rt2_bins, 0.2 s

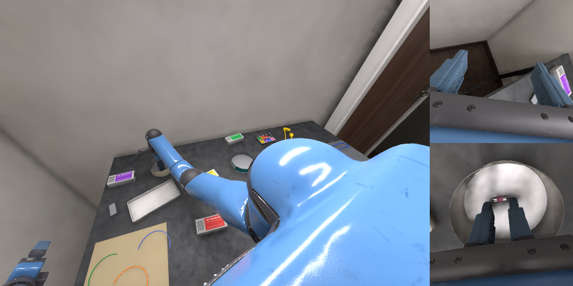R 698 -236 27, 3 8 -100, 98 -20 1, 24. L 549 263 129, 81 8 -58, 40 -79 45, 94. Base. Head -46 41. Camera 89 -61 694, 52 -54 -66, -72 -69 0

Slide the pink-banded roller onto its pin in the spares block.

0 128 128 137 121 120 160 190 128 128 128 128 128 128 0 128 128 128 128 128
